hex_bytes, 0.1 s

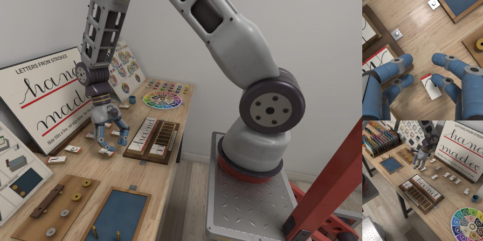R -193 447 510, 28 92 -27, -70 0 -71, 27, tips 18 -22 146, 18 22 145, -18 21 146, -18 -23 145. Base. Camera 521, 5 54 84, 100 -9 0

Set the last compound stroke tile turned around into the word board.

75E8B37D48807AB6AABB3800800800800800800800800800800800800800800800
